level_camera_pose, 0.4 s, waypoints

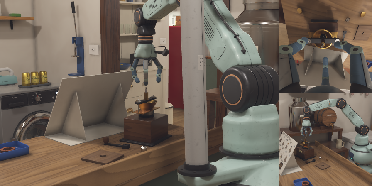R 24 208 1540, 0 100 0, -87 0 -49, 71, tips 0 -59 146, 31 18 147, -32 18 147. Base. Camera 457, 0 17 99, 100 1 0
R506552635500600500413500451071t500500500i500500500m500500500 B500500500

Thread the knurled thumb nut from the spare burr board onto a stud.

R504556617500600500423500436053t500518500i495497500m505497500
